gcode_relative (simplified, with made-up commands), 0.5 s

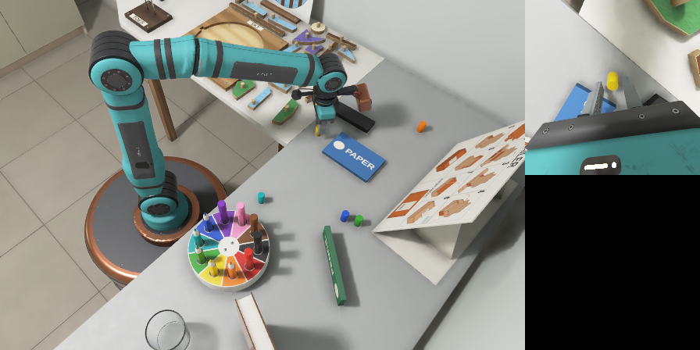R 542 315 43, 0 0 -100, -50 86 0, 34. Base. Camera 704 -513 1027, -22 50 -84, 92 39 -1

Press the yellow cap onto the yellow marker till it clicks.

G91 G1 X0.6 Y-0.6 Z-10.6
